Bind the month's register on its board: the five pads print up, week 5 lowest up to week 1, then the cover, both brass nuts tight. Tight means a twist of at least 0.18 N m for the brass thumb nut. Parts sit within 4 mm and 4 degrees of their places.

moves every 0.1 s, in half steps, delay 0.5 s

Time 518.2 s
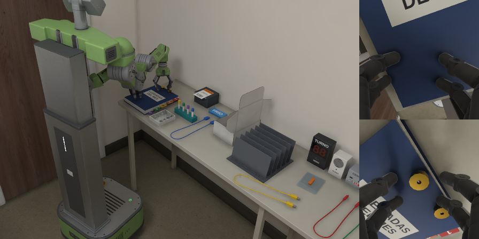C534 R483788785502599490598500519052t519466646i518534646m482532646r482468647e459714718 L440789759513599505537499407050t518533647i518467647m482455647r482533644e370746715

Lm500521497r500524503
R501494497 L500520485m500523496r500523503
R501488497 L500514485m500524496r500522503
R501476497 L500500487m500523496r500519503
R499466494 L499484489m500517496r500511502
R494458492 L495468489m500497501r500505501
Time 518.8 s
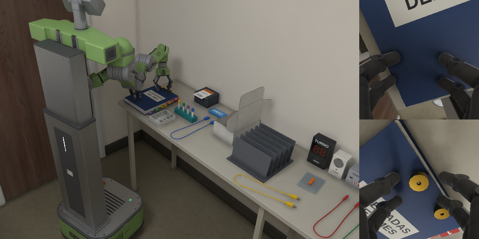C534 R483788785502599490598500519050t519467647i518533646m482533646r482467647e460714718 L440788759513599504538499407050t518533647i518467647m482459647r482536645e370746715

R486456484 L487454486m500487503r500486499
R473454475 L473448475m500485503r500481498
R462456467 L462448467r500482498
R455456459 L455448459
R451460457 L452452458r500495499
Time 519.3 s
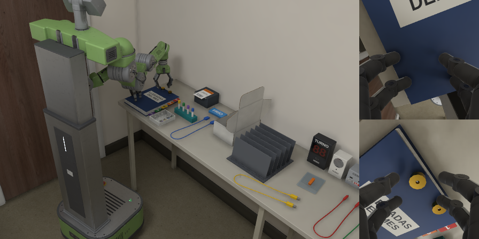C534 R484783784502599490598500519050t519467647i518533646m482533646r482467647e459712717 L440786757513599504538499407050t518533647i518467647m482483643r482555649e370745714

R457468460e478550471 L459458464
R465476468e484550481 L467468471
R478486477 L477478480e490504493
R485488487 L485486487e497510499
hold
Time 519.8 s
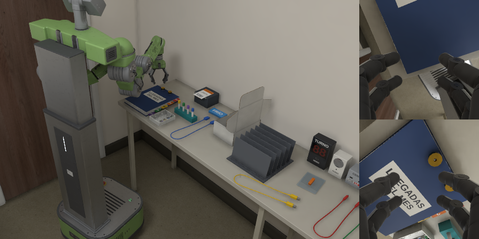C534 R475772777503600490598499519050t519467647i518533646m482533646r482467647e455712710 L432773750513599505538500407050t518533647i518467647m482468646r482534647e364741710

hold
hold
L498500496
hold
hold
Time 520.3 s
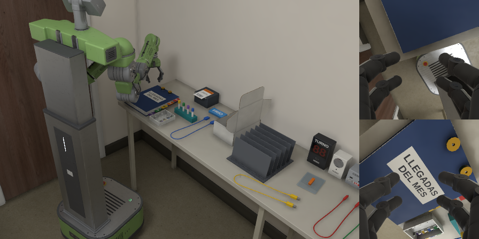C534 R469766771502599490598500519050t519467647i518533646m482533646r482467647e450719704 L426767744513599505538500407050t518533647i518467647m482468646r482533647e359742707

hold
R498498496 L501500497
R497498495 L502500495
hold
hold
hold
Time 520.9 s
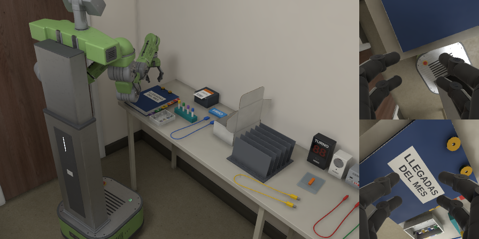C534 R469767771502599490598500519050t519467647i518533646m482533646r482467647e450719704 L425767744513599505538500407050t518533647i518467647m482468646r482533647e359742707

hold
hold
hold
hold
hold
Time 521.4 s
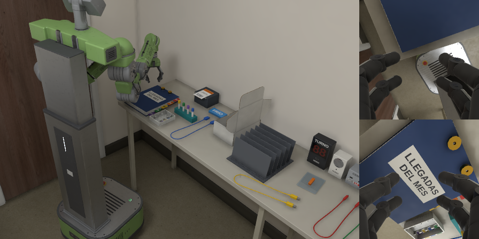C534 R468766771502599490598500519050t519467647i518533646m482533646r482467647e450719703 L426767743513599505538500407050t518533647i518467647m482468646r482533647e359742707

hold
hold
hold
hold
hold
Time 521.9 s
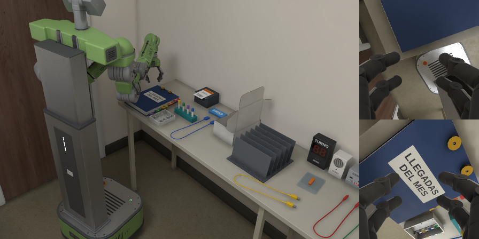C534 R468766771502599490598500519050t519467647i518533646m482533646r482467647e450719703 L426767743513599505538500407050t518533647i518467647m482468646r482533647e359742707

done
